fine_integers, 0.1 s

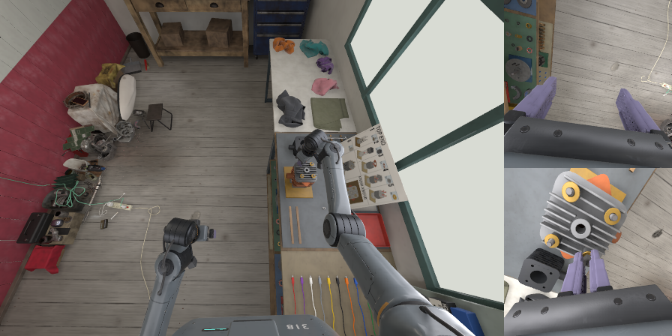R 586 -266 227, 0 0 -100, -59 81 0, 12. L 250 200 288, 0 0 -100, 0 100 0, 94. Base. Head -2 66. Camera 219 -2 1008, 40 -1 -92, -3 -100 0
58637,-26599,22665,-9753,29827,29,1206,25048,20019,28837,0,-31415,7,9400,0,0,0,-266,11565

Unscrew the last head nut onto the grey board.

58646,-26611,22750,-16464,26755,-87,7,25060,20029,28841,0,-31416,1,9400,15,12,-3,-266,11565
